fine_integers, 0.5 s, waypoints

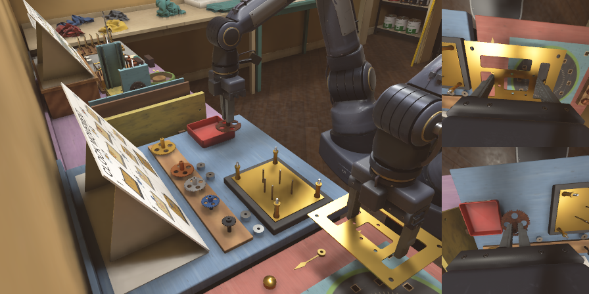R 442 -274 114, 0 0 -100, -2 100 0, 11. L 431 208 105, 0 0 -100, -1 100 0, 88. Base. Camera 836 442 553, -38 -74 -55, -87 48 -5
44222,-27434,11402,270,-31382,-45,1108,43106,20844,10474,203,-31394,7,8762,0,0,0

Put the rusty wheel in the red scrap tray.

44708,-37285,8090,247,-31415,11,1,43107,20802,10589,204,-31392,-7,7766,-2,-5,-6
